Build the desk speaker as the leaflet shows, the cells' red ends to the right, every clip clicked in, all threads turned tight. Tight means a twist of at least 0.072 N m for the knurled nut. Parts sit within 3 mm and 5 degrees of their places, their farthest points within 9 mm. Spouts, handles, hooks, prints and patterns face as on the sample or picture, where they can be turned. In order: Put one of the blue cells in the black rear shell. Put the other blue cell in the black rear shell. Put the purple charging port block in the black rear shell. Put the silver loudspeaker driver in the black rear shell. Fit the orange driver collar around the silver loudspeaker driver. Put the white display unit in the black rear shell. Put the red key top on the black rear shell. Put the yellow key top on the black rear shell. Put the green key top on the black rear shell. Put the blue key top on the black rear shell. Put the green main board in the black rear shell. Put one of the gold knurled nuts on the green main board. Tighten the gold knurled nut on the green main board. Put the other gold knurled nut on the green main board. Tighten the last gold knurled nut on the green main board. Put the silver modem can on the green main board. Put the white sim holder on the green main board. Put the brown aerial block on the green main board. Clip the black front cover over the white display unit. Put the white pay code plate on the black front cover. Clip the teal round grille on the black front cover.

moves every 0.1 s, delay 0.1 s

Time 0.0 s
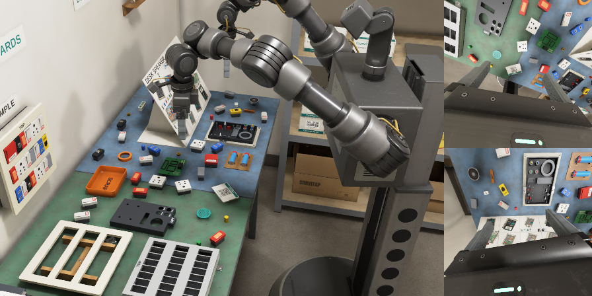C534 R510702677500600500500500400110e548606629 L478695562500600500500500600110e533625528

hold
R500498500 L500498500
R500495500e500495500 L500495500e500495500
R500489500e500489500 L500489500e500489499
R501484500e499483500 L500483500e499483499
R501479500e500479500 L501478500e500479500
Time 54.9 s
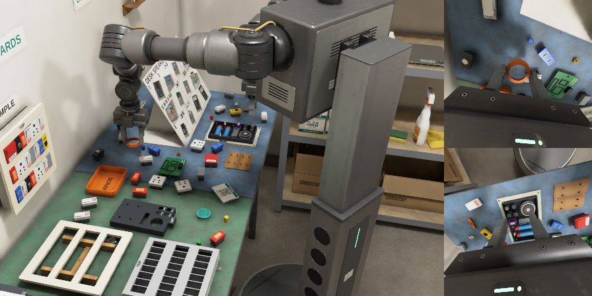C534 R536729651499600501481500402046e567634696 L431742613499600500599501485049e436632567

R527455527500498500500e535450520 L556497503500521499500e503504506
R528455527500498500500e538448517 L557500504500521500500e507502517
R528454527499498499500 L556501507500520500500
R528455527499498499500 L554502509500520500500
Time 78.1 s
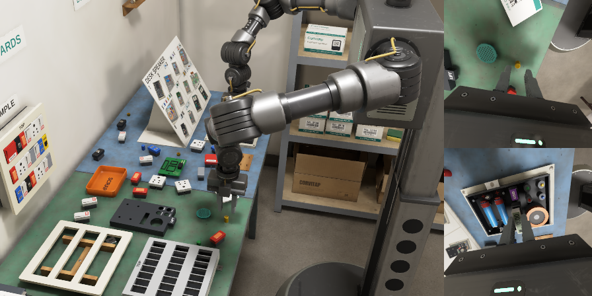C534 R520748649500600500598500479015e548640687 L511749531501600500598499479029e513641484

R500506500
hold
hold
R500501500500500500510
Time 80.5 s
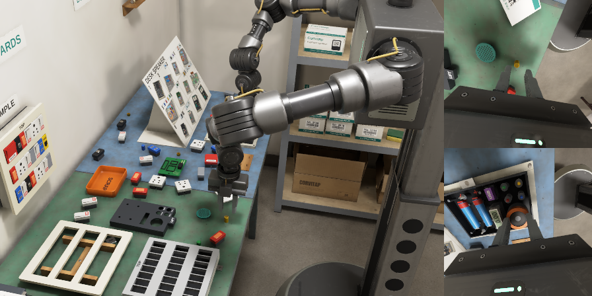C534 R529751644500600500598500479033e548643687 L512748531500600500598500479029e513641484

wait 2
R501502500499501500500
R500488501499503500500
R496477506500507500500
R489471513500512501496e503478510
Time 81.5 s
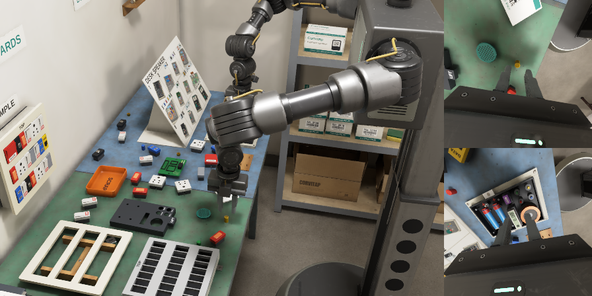C534 R522742652500600500591500460029e551636692 L511748531500600500598500479029e513641483

R461503547500518500500
R462501546500517500500 L501500500
R465503543500517500500
R468506539501517500500
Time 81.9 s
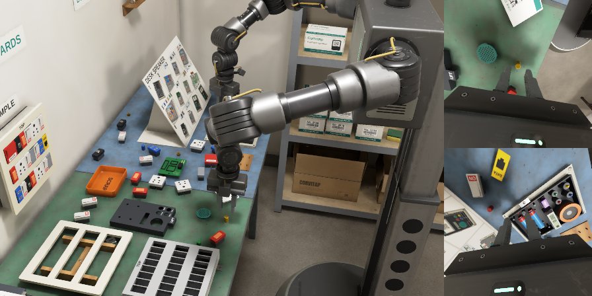C534 R507742671501600499579499438029e551637693 L511749532500600500598500479029e513641484

R476512529501515501500
R485516518501513501500
R494514508500509500500
R499509502
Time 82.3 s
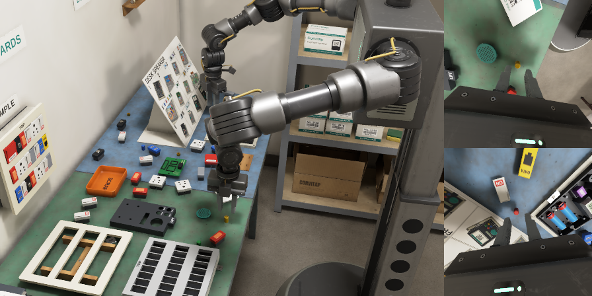C534 R497746683500600500564500423029e548642687 L511749532500600500598500479029e513641484

hold
R501501499501501501500
R500500500
R500500500500500500500
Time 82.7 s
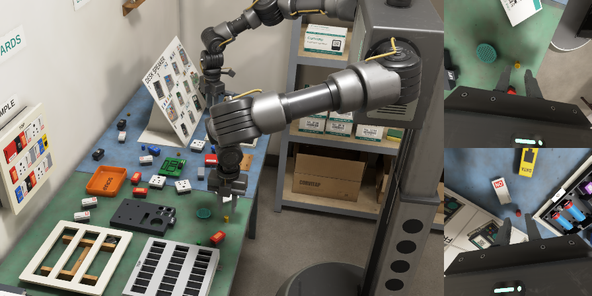C534 R497749683500600500561500421029e548644685 L511749531500600500598500479029e513641484

hold
R500500500
hold
hold
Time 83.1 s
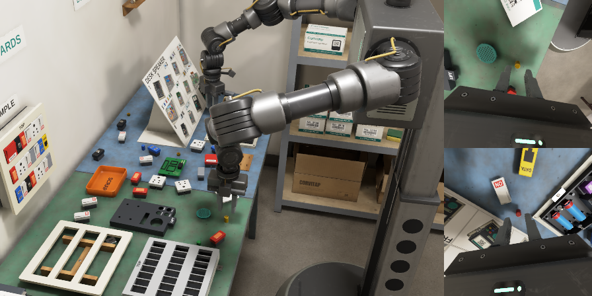C534 R496749683500600500561500421029e548644685 L511749532500600500598500479029e513641484

R500506499500500500494
R500513499
R501519499
R500520499
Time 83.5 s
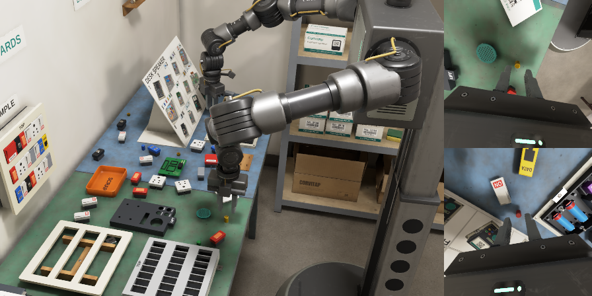C534 R497751683500600500561500421028e547646684 L511749531500600500598500479029e513641484

R500517500
R500510500
R500504499
R500501500
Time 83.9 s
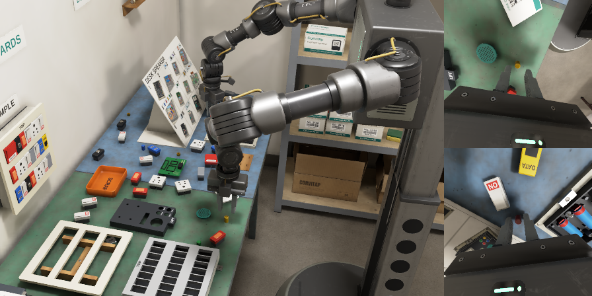C534 R496758683500600500561500421023e547651680 L511749531500600500598500479029e513641484

R500500500
hold
R500500500500500500477
hold
hold
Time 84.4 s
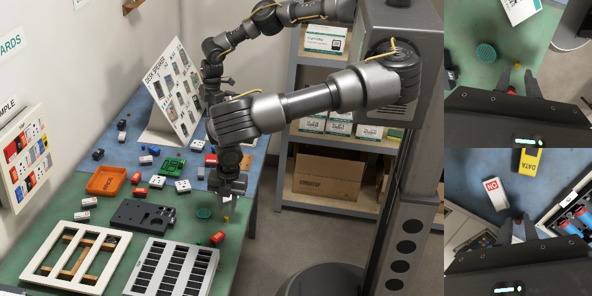C534 R496758683500600500561500421023e547652680 L511749531500600500598500479029e513641484

hold
hold
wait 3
R500494500e501491504
R501486500
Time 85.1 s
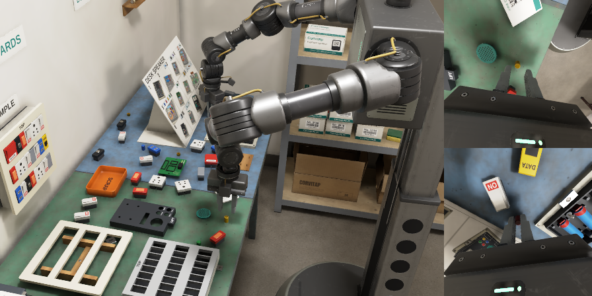C534 R496758683500600500561500421012e547652680 L511749531500600500598500479029e513641484

R502473499500497500500
R504465496500493500500
R509463492500489500500
R516470486500487500500
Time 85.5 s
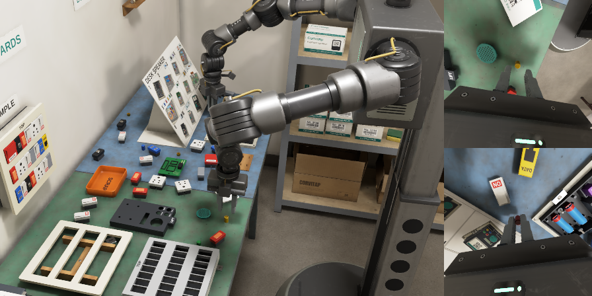C534 R497749683500600500564500423012e548643686 L511749532500600500598500479029e513641484

R524480478500486500500
R531489472500484499500
R537495467500482499500e510489513
R540496464499482500500e507491510
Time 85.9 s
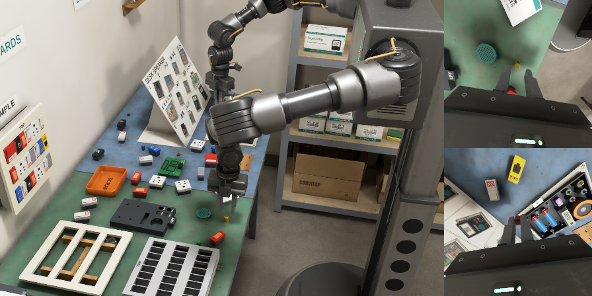C534 R506740675500600500578501437012e552635694 L511749531500600500598500479029e513641484

R541496463499482500500
R540497464499482499500
R533503471500483499500
R525510478500484499500
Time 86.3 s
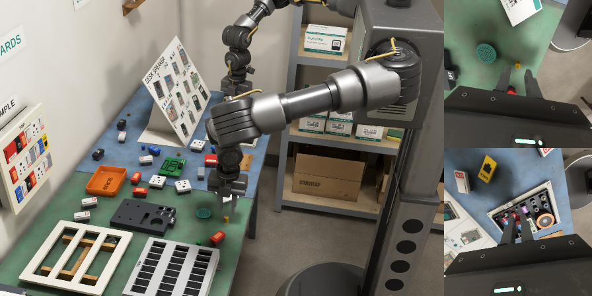C534 R523738660500600500592500461012e555633697 L511749531500600500598500479029e513641484

R515517486500487500500
R508519492500490500500
R504515497500494500500
R501509499500497500500
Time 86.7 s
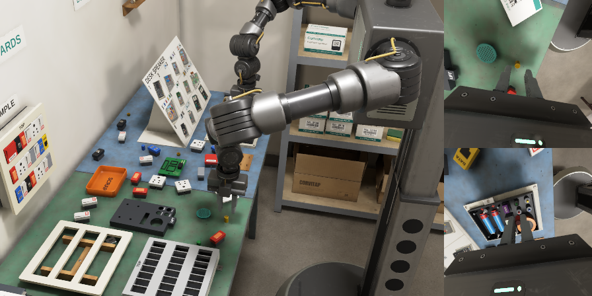C534 R529744655500600500597500476012e554636696 L511749531500600500598500479029e513641484

R500504500
hold
hold
hold
R500505501
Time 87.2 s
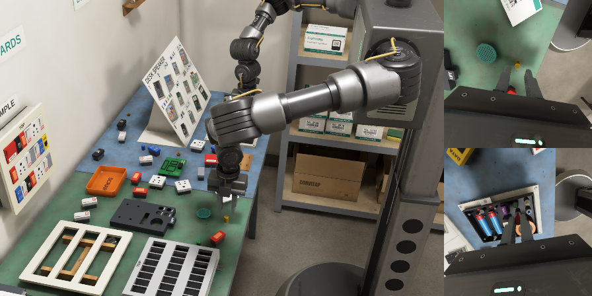C534 R529746654500600500598500479012e554638695 L511749531500600500598500479029e513641484

R500510501
R501514500
R500514500
R500512500
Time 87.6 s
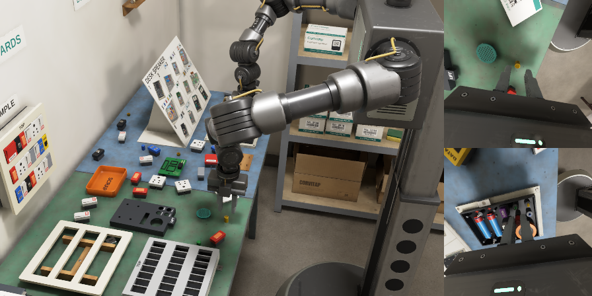C534 R529750655500600500598500478012e554641694 L511749531500600500598500479029e513641484

R500512499
R500513500
hold
hold
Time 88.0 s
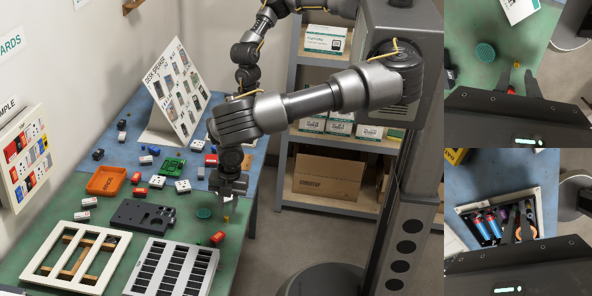C534 R529750655499600501598501478012e554641694 L512749531500600500598500479029e513641484

hold
hold
R500506500e498500498
R500500499
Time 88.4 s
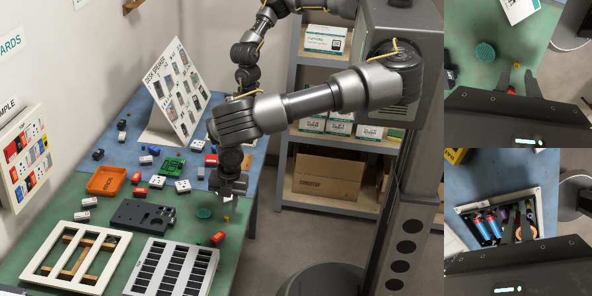C534 R529750655499600501598501478012e554641694 L512749531500600500598500479029e513641484

R500498499
hold
hold
hold
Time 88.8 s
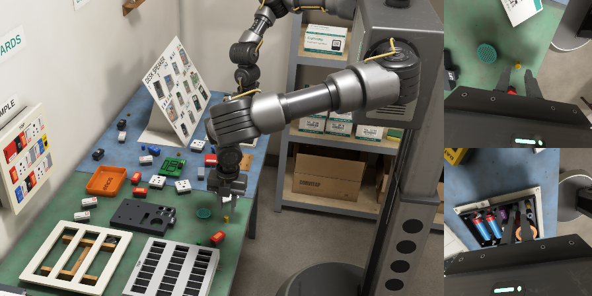C534 R529750655500600500598500478012e553640694 L511749532500600500598500479029e513641483

hold
L500506500500500500494
R500498499500500500510 L500513500
R500498499500500500505 L500519499
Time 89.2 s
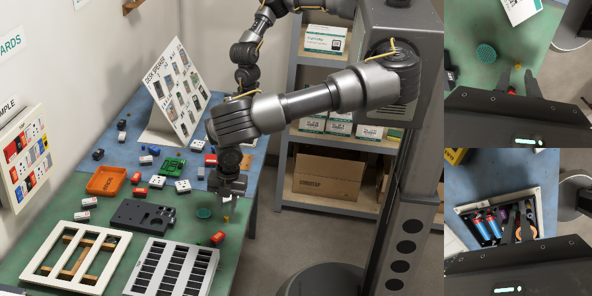C534 R529750655500600500598500478012e553640694 L511750532500600500598500479029e514642484

L500521499
L501517499
L501510500
L500504501
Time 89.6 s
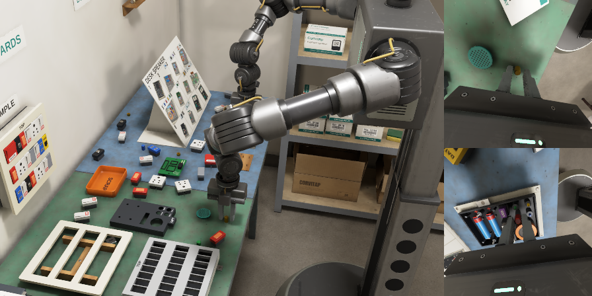C534 R529750654500600500598500478017e553640694 L511757531500600500598500479023e514647485

hold
hold
L500500499500500500477
hold
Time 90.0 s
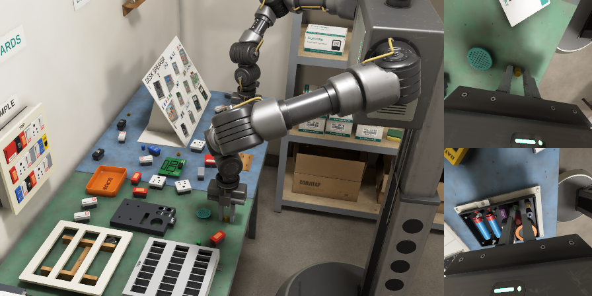C534 R529750654500600500598500478017e553640694 L511758532500600500598500479023e515648485

hold
hold
hold
hold
hold
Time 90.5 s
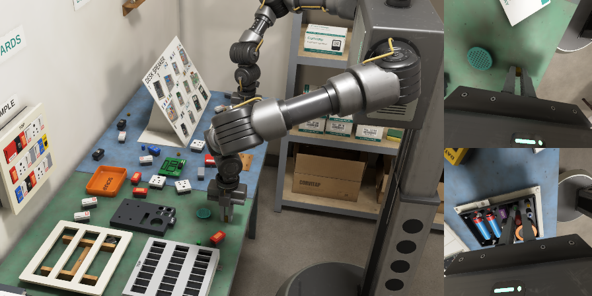C534 R529750654500600500598500478017e553640694 L511758531500600500598500479012e515648485

hold
R500493500 L500493500
R501484500 L501484501
R502468498 L502471504500497501500
R505455496 L504462509500494500500e495476499
R508445493 L507464520500492500500e493477512
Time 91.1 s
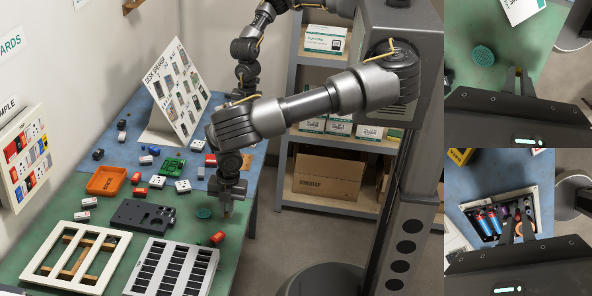C534 R529744654500600500598500478017e554636696 L511752532500600500598500480012e514644484

R512442491 L512474532500491500500e493487526
R513441490 L517487545500491500500e494498540
R513440490 L519494554500490500500e496505550
R513440489 L521499558500490500500e499509555
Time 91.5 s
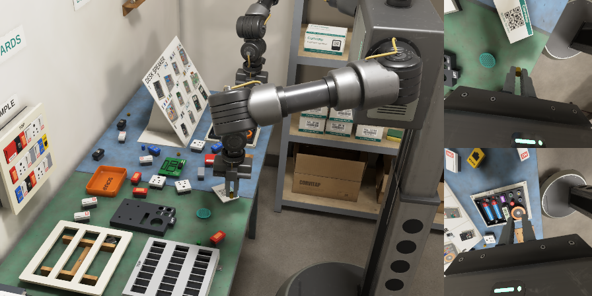C534 R533722651500600500598500478017e555622699 L515741543500600500600500491012e511639492

R513441489 L522500558500490500500e502509555
R513441489 L522500558500490500500
R513444489e510451497 L522500557500489500500
R511452491e510452493 L521499556500488500500
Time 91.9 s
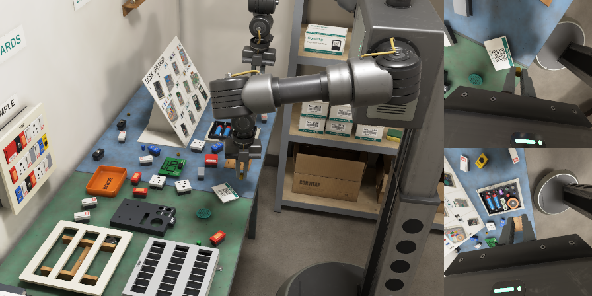C534 R538698647499600500598501478017e558605699 L523741566500600500600500505012e512642515

R508463493e510461494 L520499553501487500500
R505477495 L517500543501489500500
R503487497 L513500533500492500500
L507500521500495500500
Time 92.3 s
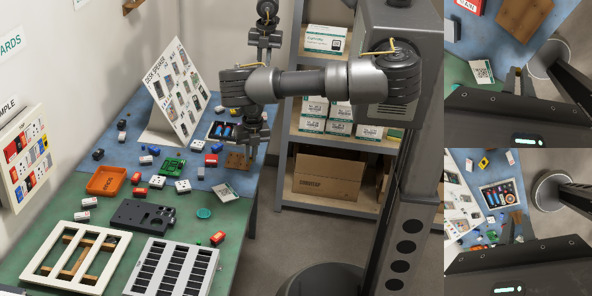C534 R542683644500600500598500478017e562590697 L531741587500600500598500522012e517645534

R500499499 L503500511500497500500
L501500504
hold
hold
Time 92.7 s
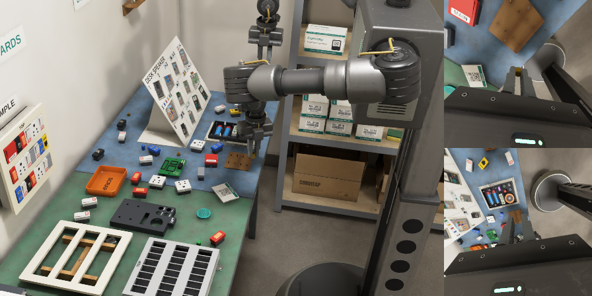C534 R542682644500600500598500478017e562589697 L533741593500600500596500527012e519646540

hold
hold
B499500496
B495500486
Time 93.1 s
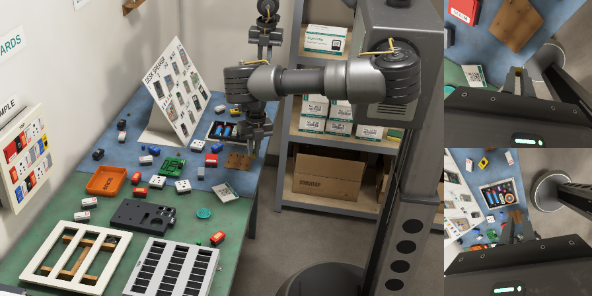C534 R542682644500600500598500478017e562589697 L533741593500600500596500527012e519646540

B489500471
R503499501 L503499501 B484501456
R505499502 L504498502 B480501444
B477501435
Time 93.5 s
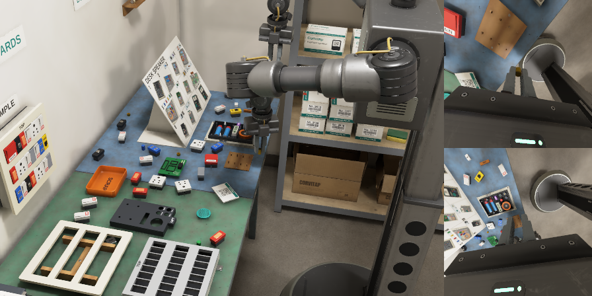C534 R555682651501600500595500469017e576589701 L541741601500600500599500517012e522646548

R502499501 B475502431
L500500499 B474502427
R501499499 B474502431
B476501437
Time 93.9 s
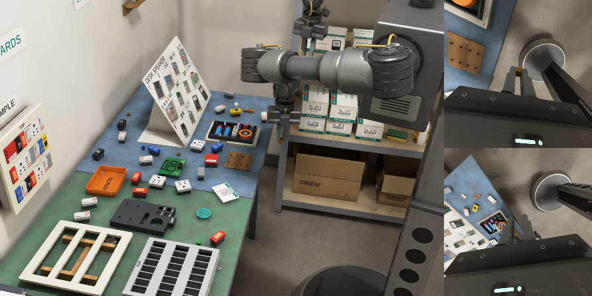C534 R586682663500600500586500449017e616589707 L562741617500600500600500496012e531646569

B479501443
R498500499 B484501454
B488501467
L497501500 B493500482
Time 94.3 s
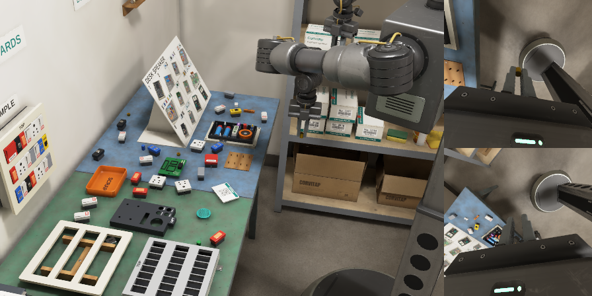C534 R611681667500600500577500436017e650589705 L580740626500600500598500480012e542646584

R497500499 B501500495
R497500499 L497500499 B513500500
B527500500
B540500499
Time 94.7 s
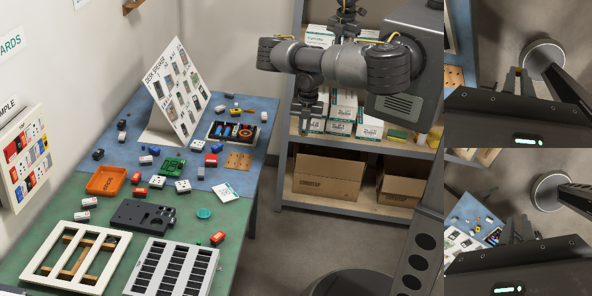C534 R611681668500600501576501435017e653589705 L579740627500600500598500478012e542646587

B550500499
B557500499
R498501501 L499501501 B561500499
B562500499
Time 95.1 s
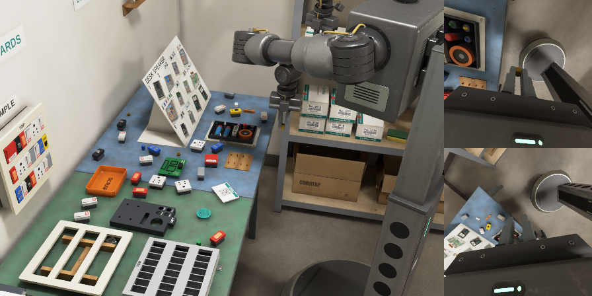C534 R592682683500600500576500435017e637589717 L560741642500600500598500478012e526646599

B557500500
B551500500
B541500500
B529500500
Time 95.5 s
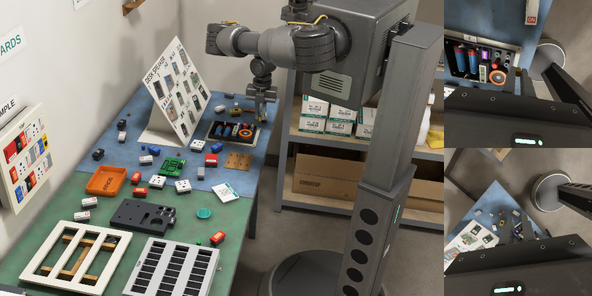C534 R572682697501600500576500435017e617589732 L541741656500600500598500478012e506646614

B514500500
hold
L503498497501500501500
hold
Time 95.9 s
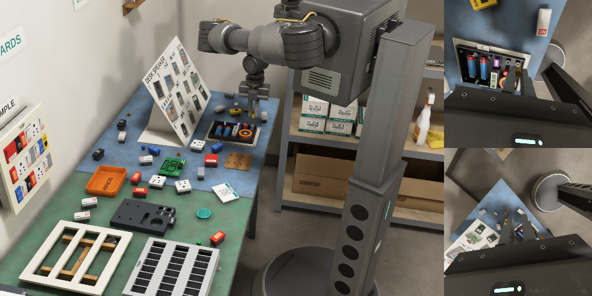C534 R568682700501600500576500435017e611589737 L537741659500600500598500478012e500646619

hold
hold
L498507500
L498512497
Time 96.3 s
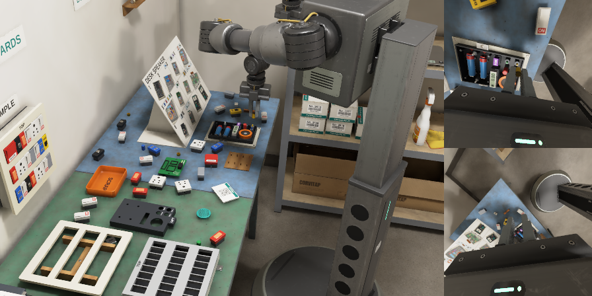C534 R568682700500600500576500435017e611589737 L537741659500600500598500478012e500646619

L499516496
L500516498
L500516500
L499515500
